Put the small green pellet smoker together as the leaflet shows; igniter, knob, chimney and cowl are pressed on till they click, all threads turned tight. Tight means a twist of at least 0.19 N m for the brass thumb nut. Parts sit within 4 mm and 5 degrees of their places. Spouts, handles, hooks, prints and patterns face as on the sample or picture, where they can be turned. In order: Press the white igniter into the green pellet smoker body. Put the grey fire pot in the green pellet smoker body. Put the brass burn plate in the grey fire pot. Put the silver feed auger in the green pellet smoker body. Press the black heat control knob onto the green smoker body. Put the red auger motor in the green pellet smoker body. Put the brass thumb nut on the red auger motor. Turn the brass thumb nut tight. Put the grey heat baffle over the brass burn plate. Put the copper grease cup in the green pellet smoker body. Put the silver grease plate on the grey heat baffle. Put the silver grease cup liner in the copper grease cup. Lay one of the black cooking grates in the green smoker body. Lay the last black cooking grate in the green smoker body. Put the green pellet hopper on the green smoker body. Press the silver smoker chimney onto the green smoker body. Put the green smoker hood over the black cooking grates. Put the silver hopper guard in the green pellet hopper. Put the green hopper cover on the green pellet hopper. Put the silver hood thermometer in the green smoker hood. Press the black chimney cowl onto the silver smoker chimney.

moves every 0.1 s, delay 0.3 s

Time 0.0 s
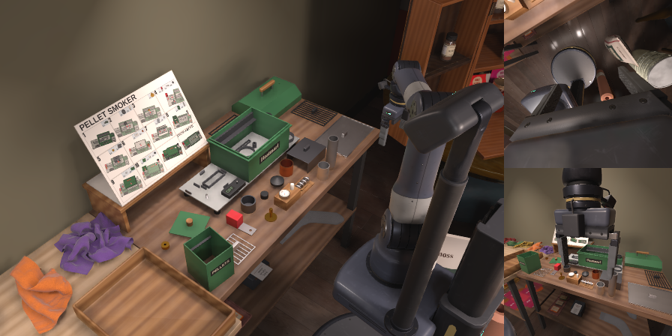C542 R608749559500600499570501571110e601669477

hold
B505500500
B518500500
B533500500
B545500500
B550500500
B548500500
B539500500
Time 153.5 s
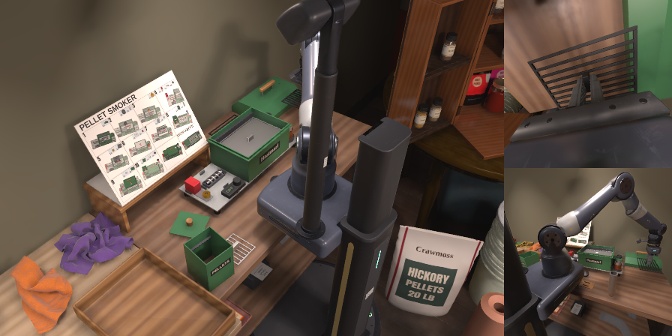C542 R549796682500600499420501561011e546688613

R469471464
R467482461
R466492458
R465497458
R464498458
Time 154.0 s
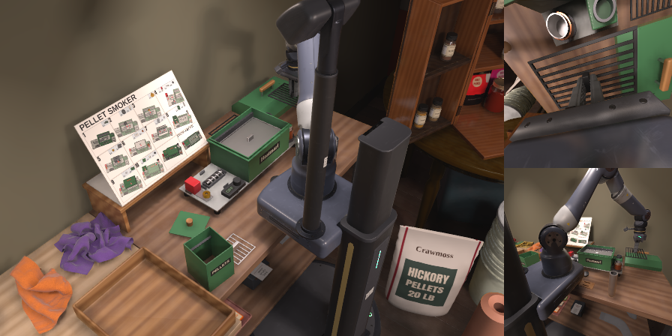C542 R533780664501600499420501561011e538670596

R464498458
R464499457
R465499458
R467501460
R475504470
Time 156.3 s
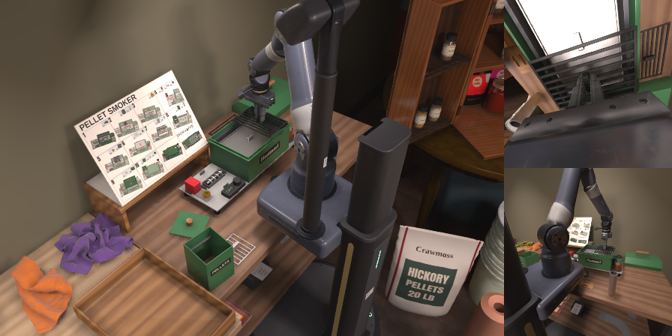C542 R501783628501600499421501561011e525661578

R501508499
R501508500
R500506500
hold
hold
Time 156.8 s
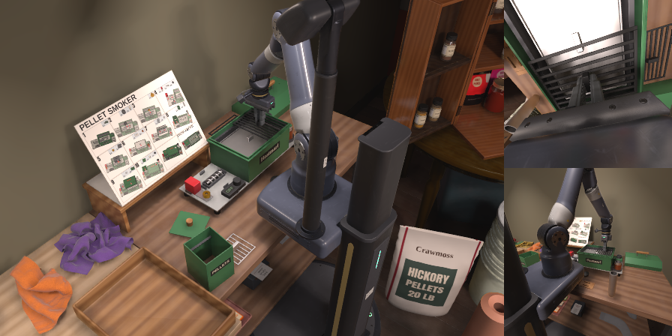C542 R501787628501600499421501561011e524662580

hold
R501500499500500499510
R501500499500500499507
hold
hold
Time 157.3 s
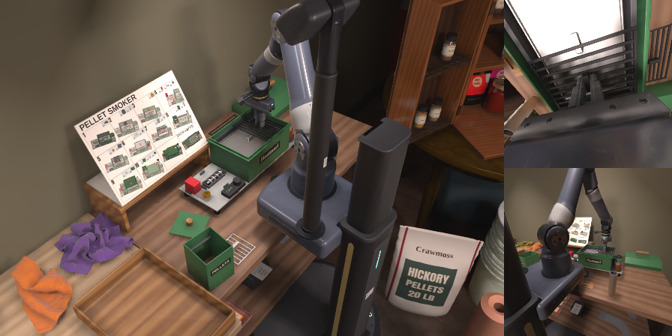C542 R501789628501600499421501561012e523663581

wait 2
R501492500
R500482501
R496475506
R490474513500500501527
R481482526
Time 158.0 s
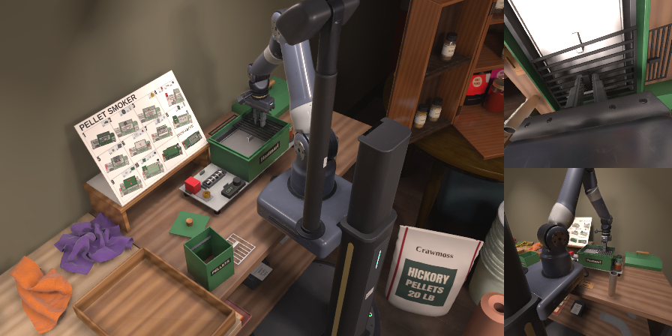C542 R501786628502600499421502561018e524662579

R473493538
R469500544
R468501546
R469505544
R470511541
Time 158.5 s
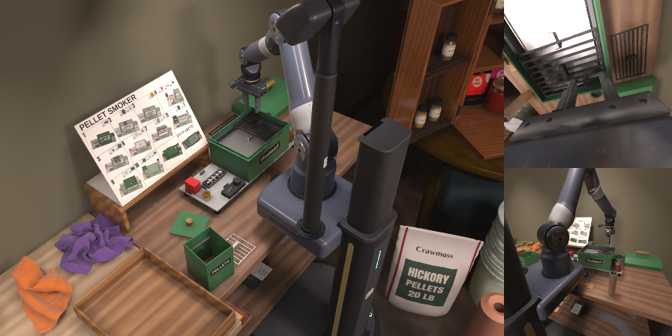C542 R490778644501600499421502561045e520666585

R472523539501501501500
R477534533
R483543524
R489548516
R495552508
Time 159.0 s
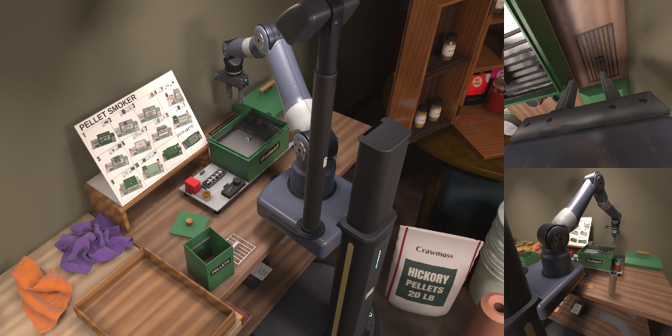C542 R474788666501600499421501561045e509686603

R499550502
R501539499
R501525499
R501511500
hold
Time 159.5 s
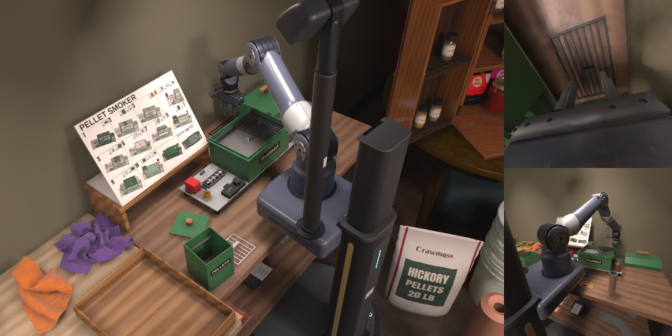C542 R471814670501600499421501561045e503703612

R500499499
hold
hold
hold
R501503499
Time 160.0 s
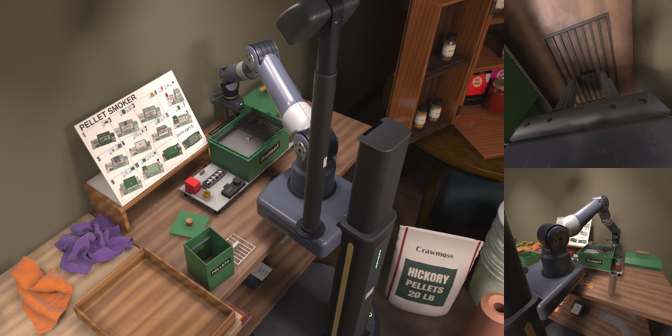C542 R471817670500600499421501561045e503705612

R500508499
R500513499
R500514500
R501512500
R501508499
hold
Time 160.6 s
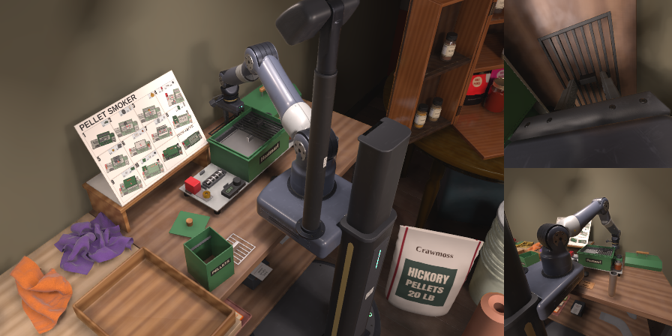C542 R471822670500600499421501561045e502708614

hold
R501499499500499500460
R501500500500499500460
R500500500500500500460
R500499499500501500465
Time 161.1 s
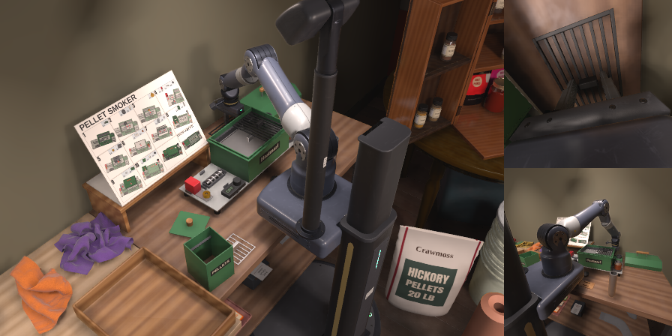C542 R471824670500600499421501561045e502710614

hold
R501499499500500500500
hold
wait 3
R500492500
R500483500
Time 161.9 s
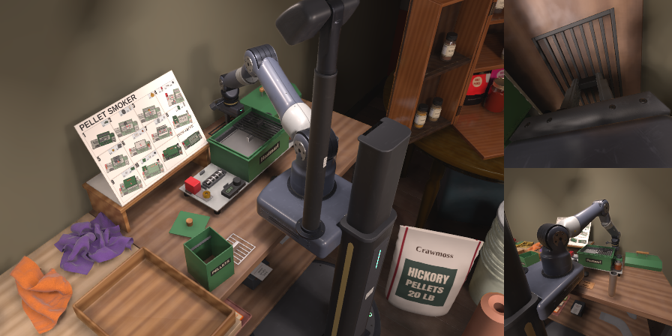C542 R471824670500600499421501561031e502710614

R500466499
R501451499
R501443500
R501445499
R501445497500502500500
R501446492500505500500
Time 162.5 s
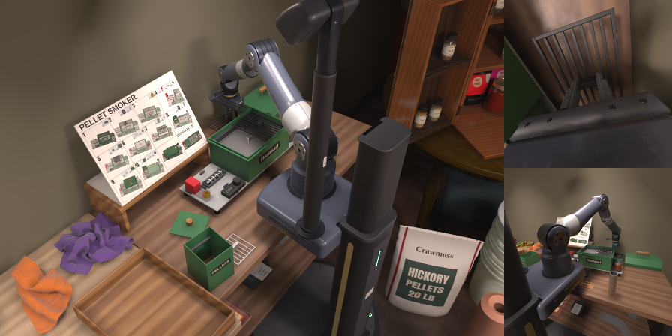C542 R471809670500600499421501561031e505698609

R503450482500511500500
R506457471500518500500
R508468460500526500500
R508479453500531500500
R508489450500533500500
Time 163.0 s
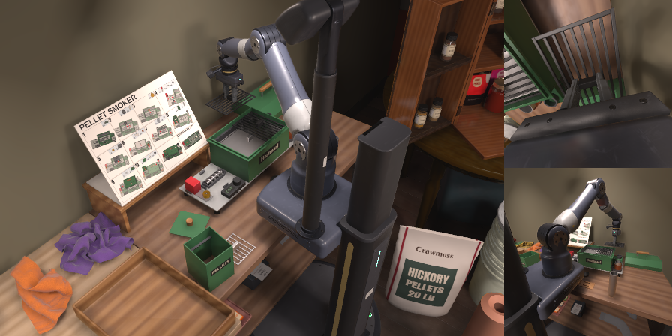C542 R472783666500600499427501568031e508684601

R509495449500534501500
R510498449500534501500
R510499448499534500500
R510500447499535500500
R509502448499534500500
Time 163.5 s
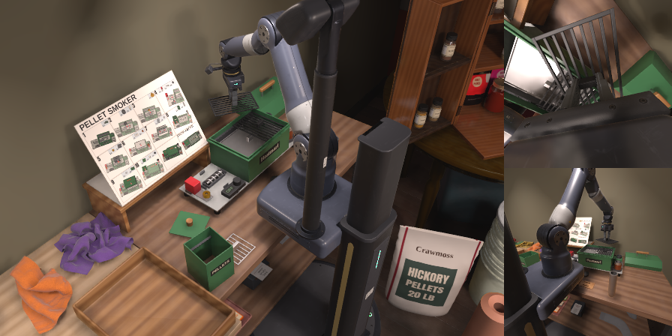C542 R476774642500600500475500597031e514667583

R509510451499532500500
R508518454499530500500
R506517466500523500500
R504511478500515500500
R503505490499508500500
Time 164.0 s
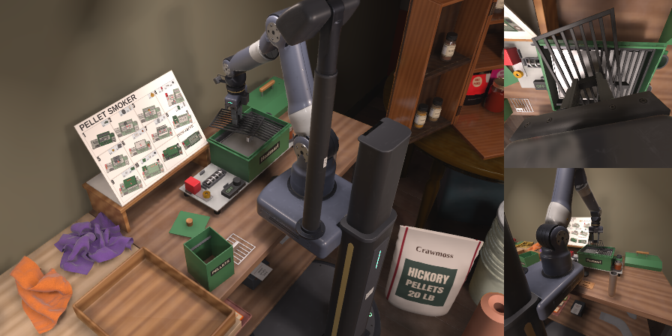C542 R481777611500600500544500590031e520657566

hold
R501499500
hold
hold
hold
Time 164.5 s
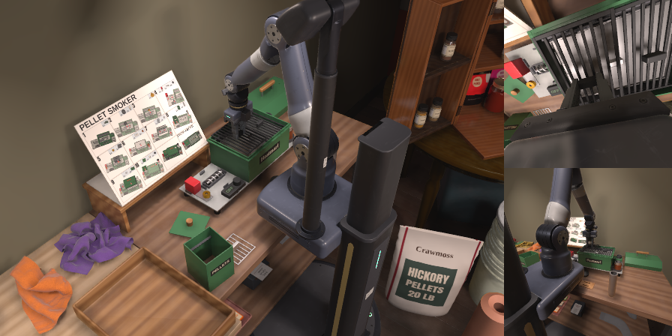C542 R482782603501600499561500579031e519657565

R501501500
R501504500501500500500
R501506500
R501506500
R501507500
R501508500
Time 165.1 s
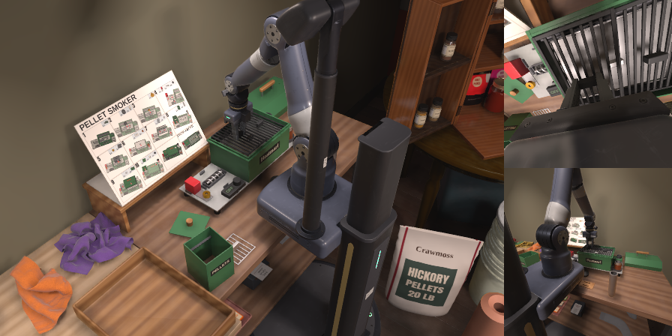C542 R482783603501600500561500579031e518658565

R501507500
R501505500
hold
hold
hold
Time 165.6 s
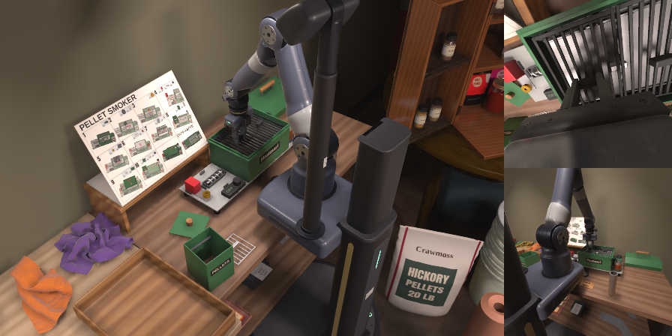C542 R482789603501600500561500579031e515660569

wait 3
R500500500
hold
hold
R501501500500500500510
R501501500501500500507
hold
hold
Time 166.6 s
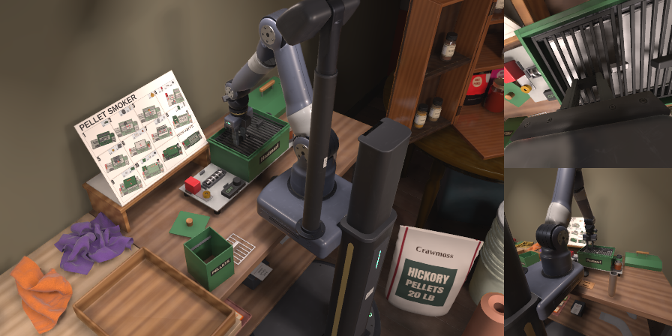C542 R482789603500600499561500579031e515660569

hold
hold
R501491500
R501483499
R500478494
R499479487499501500540
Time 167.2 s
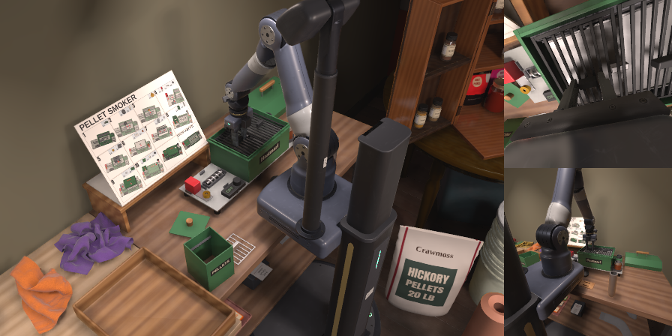C542 R482788603501600500561499579038e516659568

R496487472499501500540
R493496457500501500540
R491500448500502500540
R491500447500502501540
R492500447500502501539
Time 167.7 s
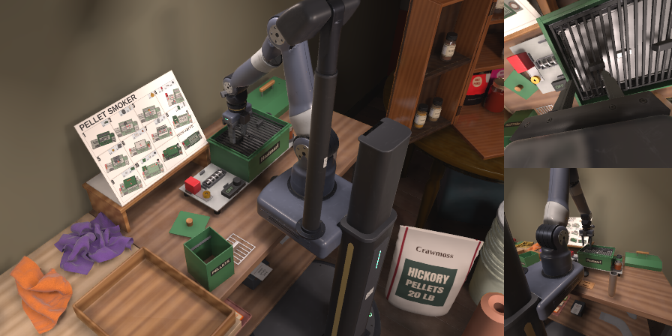C542 R480780591501600500562500579062e521655558

R492500445499502500500
R492500445499502500500
R491500446
R491500446499502500500
R491500447
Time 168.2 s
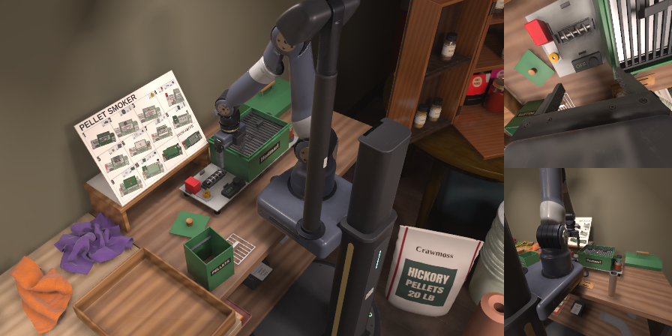C542 R475780562501600501565499576107e522653546

R491500446499502501500
R491500445499502501500
R492500446499502500500
R491500447499502500500
R491501445498502500500
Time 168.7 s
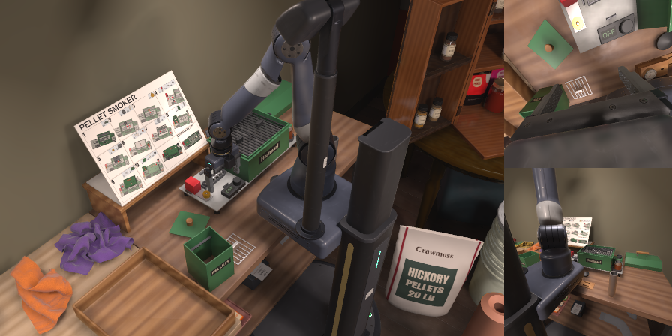C542 R470780533500600501568499574110e520653537

R491502445498502500500
R491506447499502500500
R491511447499502500500
R491513448499502500500
R492513451499502500500
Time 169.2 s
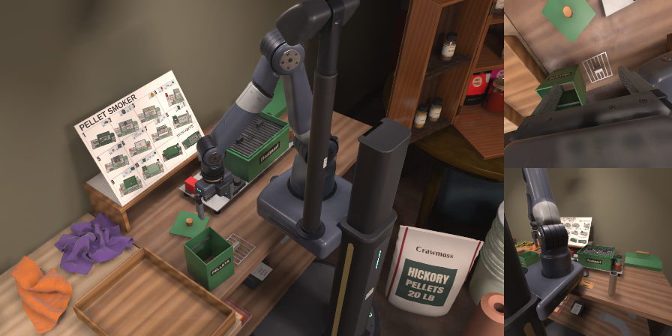C542 R465781507501600501570499571110e515655528

R494510462
R496506476
R498502489
hold
hold
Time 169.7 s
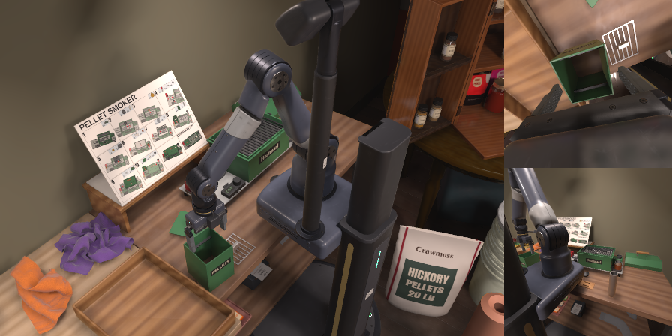C542 R461787482501600501572499569110e506662513

hold
hold
hold
R500499502
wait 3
R501507501
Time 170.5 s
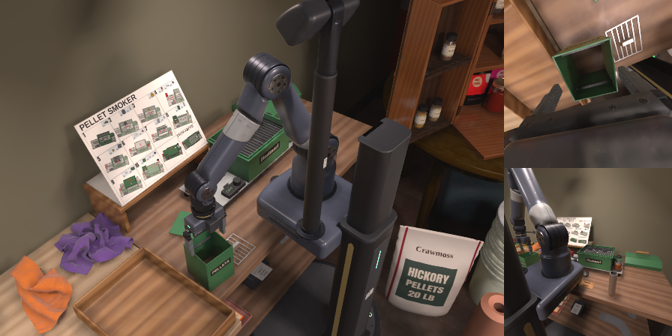C542 R461788481501600500572499569110e505663512

R500514501
R500516501
R500513501
R501507501
hold
hold
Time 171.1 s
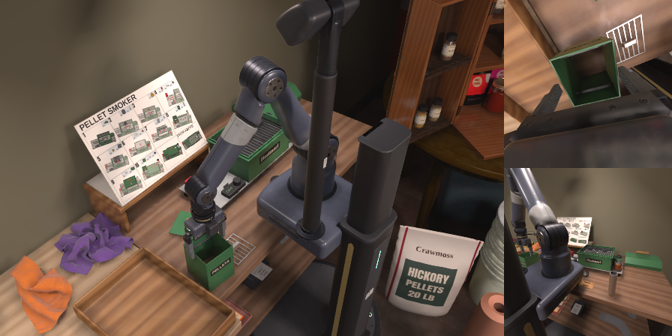C542 R460792481501600500572499569110e502666510

R501499500500500500460
R501500500500500500460
R500500501500500500460
R500500501500500500490
R500500501500500500490
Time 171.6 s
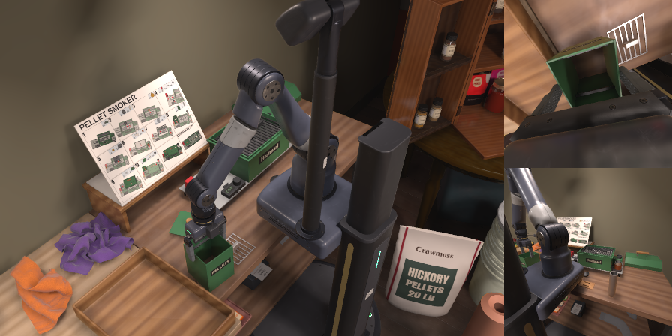C542 R461794481501600500572499569106e501666509

R500500501500500500490
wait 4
R500493501
R500484503
R500469512
R500458523
R500456532500499501500
R499461537500498501500
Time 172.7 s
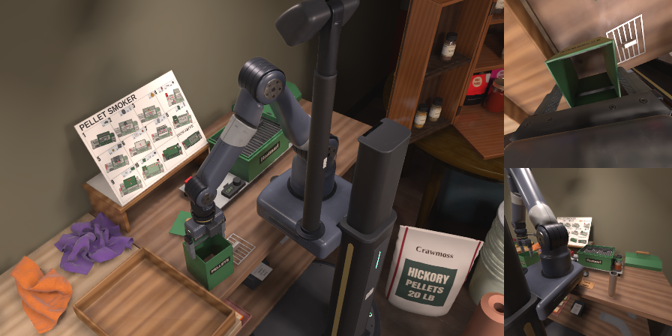C542 R460792481501600501572499569103e503665511

R499471543500498500500
R499481548500498500500
R499490551500498500500
R498496553500498500500
R498499554501497500500
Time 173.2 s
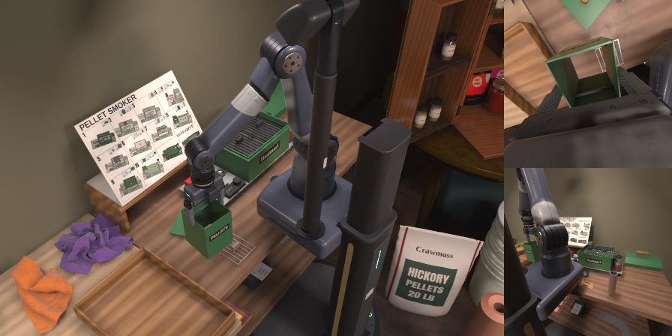C542 R460772499501600500570499571103e516655526

R499499555501497500500
R499499553500498500500
R498499554500498500500
R498499554501498500500
R499499554501497500500
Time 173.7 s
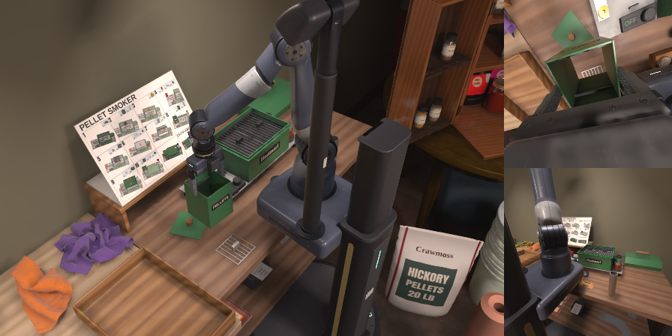C542 R459769527501600500567499574103e521653536

R499499554500497500500
R498499555500498501500
R498499554500498500500
R499502552501498500500
R499513540501498500500
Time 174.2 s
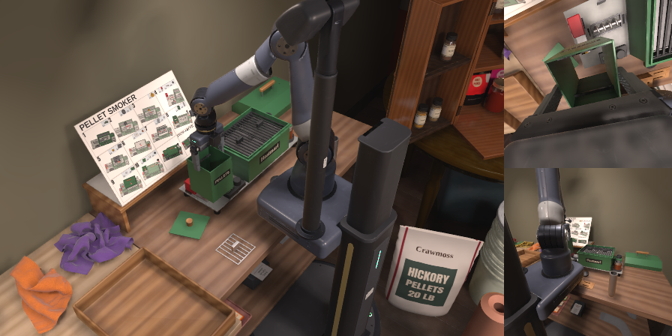C542 R458769555501600499563500577103e520653544

R499523527
R499524513
R500519504
R501510500
hold
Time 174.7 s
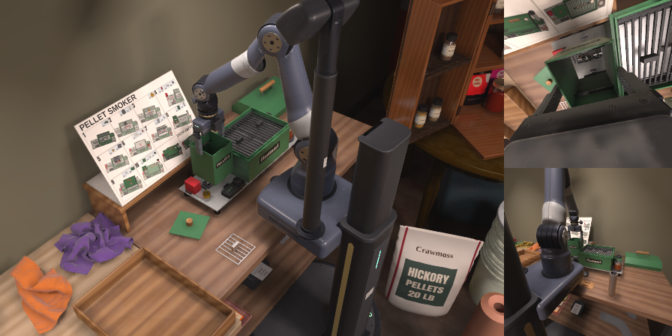C542 R458776579501600499561500579103e511658555

hold
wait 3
R502498499
hold
hold
hold
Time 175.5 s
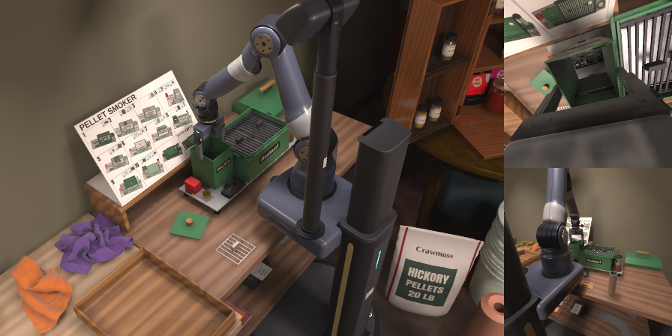C542 R458781580501600499561500579103e509659556

R501502500
R500505500
R501506500
R501505500
R501505500
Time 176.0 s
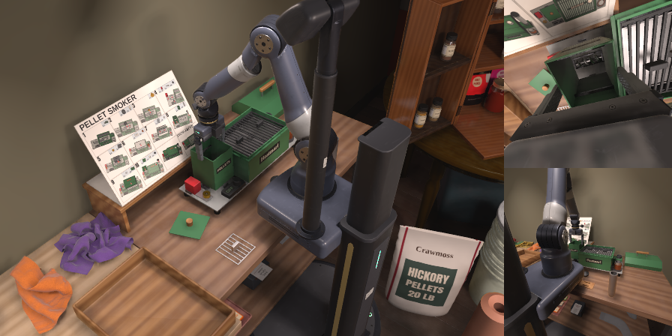C542 R458782579501600499561500579103e508659556

R501505500
R501503500
hold
hold
R501500500500500500510
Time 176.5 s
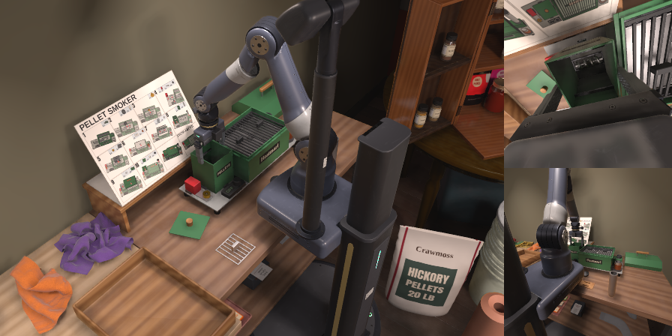C542 R458785579501600499561500579103e506660557

hold
hold
hold
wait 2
R501491500
R502482501
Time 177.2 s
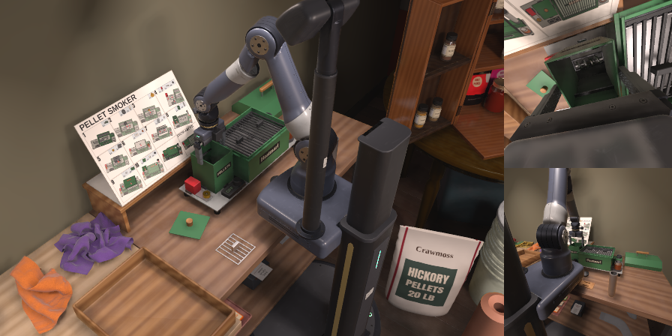C542 R458786579501600499561500579110e505660557

R509480502500499500500
R518482504500499500460
R533489508500498500460
R547496511500497500460
R553500513500497500460
R553500513500496500463
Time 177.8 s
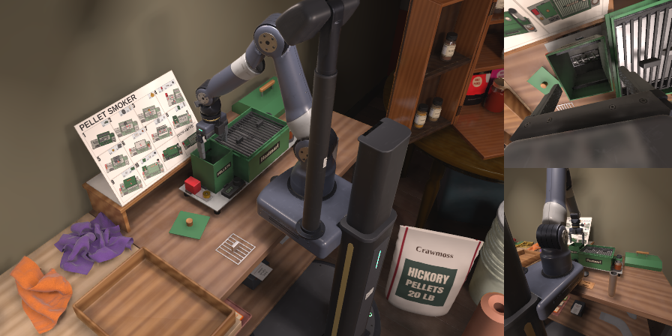C542 R463777581501600499560500580102e516656554

R555500513500496500500
R554500513501497500500
R554500514501497499500
R555500514500496499500
R555500513500496499500
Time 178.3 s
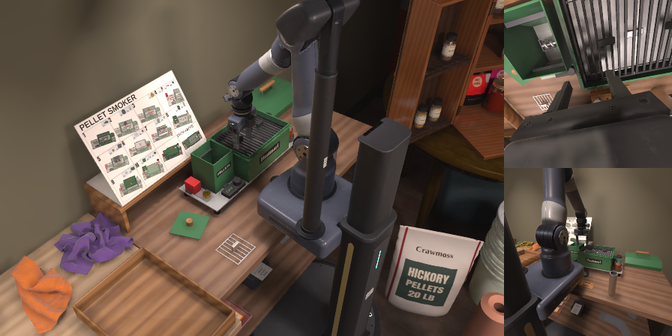C542 R491777587500600499554501584057e532652551

R554500513501496499500
R554500514501497499500
R555500514500497499500
R555500514500496499500
R554499514501496499500
